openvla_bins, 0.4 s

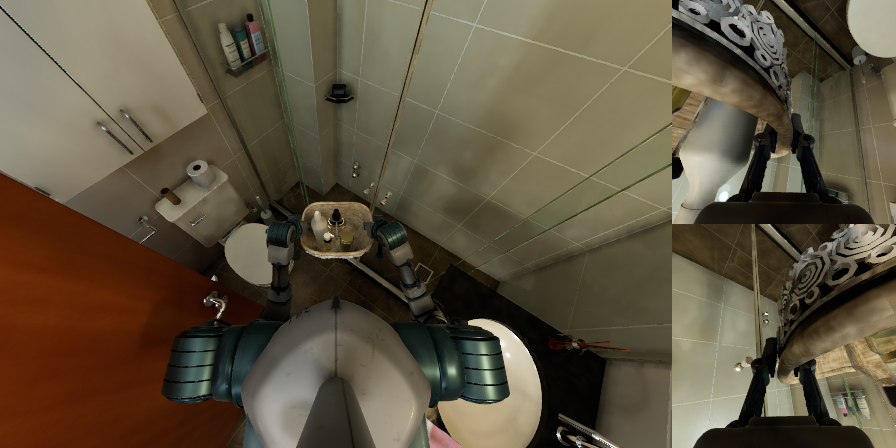R 127 6 858, -16 -12 98, -99 3 -16, 18. L -118 3 857, 18 -12 98, -98 -1 18, 14. Base. Head 0 62. Camera 1782, 0 -47 -88

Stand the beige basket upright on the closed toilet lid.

128 128 128 128 128 128 0 128 128 128 128 128 128 0 161 107 175 128 128
